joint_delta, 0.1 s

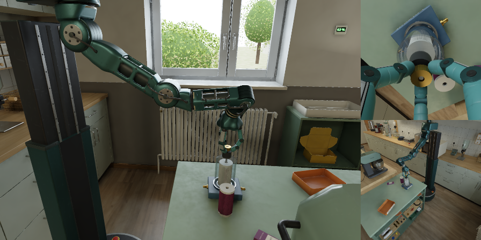R joints -17 50 46 38 -111 74, 557 211 217, 0 -1 -100, 67 -74 1, 22, tips 0 -19 151, 18 10 152, -17 10 152. Torso joints 812. Base. Camera 680 -601 640, -35 87 -35, 93 38 0

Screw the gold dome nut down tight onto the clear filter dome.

R509411678522618791485t500519490i475486484m525486483 B500500500
